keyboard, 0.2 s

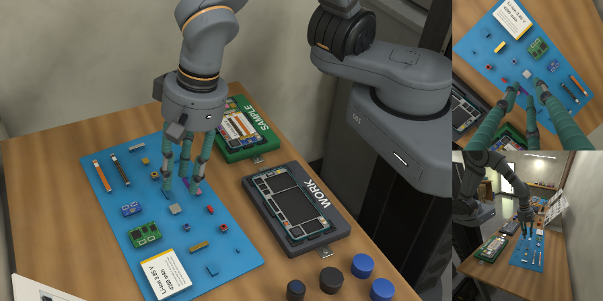R -80 587 567, -18 98 -10, -87 -20 -46, 38. Base. Camera 648, 0 67 74, 100 0 0

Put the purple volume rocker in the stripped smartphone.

> d47 r2 s10 e1 x3
